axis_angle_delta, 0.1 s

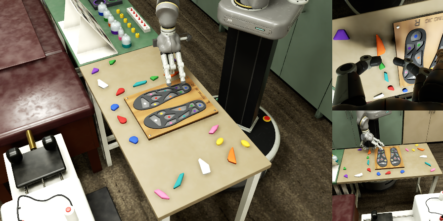R 318 -225 55, 9 8 -99, 70 71 12, 27, tips 0 -27 158, 30 124 157, 0 24 160, -30 125 157. Base. Camera 1303 374 986, -59 -37 -72, -52 85 -1

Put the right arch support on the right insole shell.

position: -1.6 -0.3 -1.2; rotation: 0.19 0.79 0.58 0.9; gripper: 2.8; thumb: 0.0 0.0 0.0; index: 0.0 0.0 0.1; middle: 0.0 0.1 0.0; ring: 0.0 0.0 0.0
base: 0.0 0.0 0.0
